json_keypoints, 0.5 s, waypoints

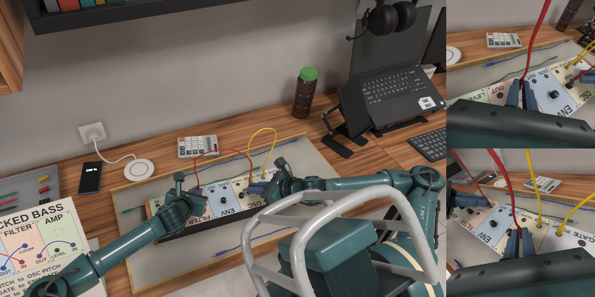R 468 -64 97, 65 53 -55, 63 -77 1, 8. L 511 104 96, 68 -49 -55, -58 -81 0, 8. Base. Camera -104 229 919, 66 -23 -71, -32 -95 0
{"right": {"points": [390.1, -127.1, 163.1, 459.1, -52.9, 97.3, 477.1, -74.9, 97.5]}, "left": {"points": [429.1, 161.9, 162.1, 502.4, 92.1, 96.1, 519.0, 115.3, 96.2]}, "base": [0.0, 0.0, 0.000]}

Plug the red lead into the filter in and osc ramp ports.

{"right": {"points": [393.1, -126.5, 147.1, 462.3, -56.8, 77.5, 475.0, -72.2, 77.5]}, "left": {"points": [430.6, 160.7, 144.7, 504.2, 95.2, 75.4, 515.8, 111.5, 75.3]}, "base": [0.0, -0.2, 0.000]}
